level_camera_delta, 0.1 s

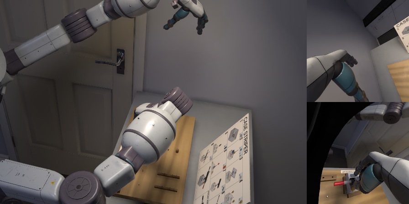R 28 992 1040, -2 100 4, -71 -4 70, 17, tips 21 39 153, 34 77 155, 9 77 155. L 167 680 1332, -21 93 31, -97 -16 -21, 119, tips 21 14 152, 30 -130 154, 6 -130 154. Base. Camera 1157, 4 63 78, 100 -6 0

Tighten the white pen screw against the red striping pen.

R499498502499447500501t500500500i500501500m500500500 L499500501500500500500t500500500
